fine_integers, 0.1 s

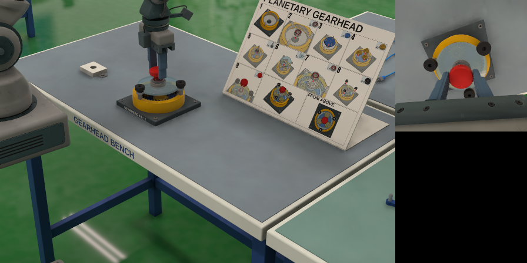R 474 -42 106, 1 0 -100, -10 -99 0, 42. Base. Camera -394 -1373 843, 52 69 -50, 80 -60 1
47443,-4155,10611,31351,-1614,106,4226,0,0,0

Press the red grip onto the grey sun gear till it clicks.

47446,-4151,10500,31344,-1613,104,7026,0,0,4
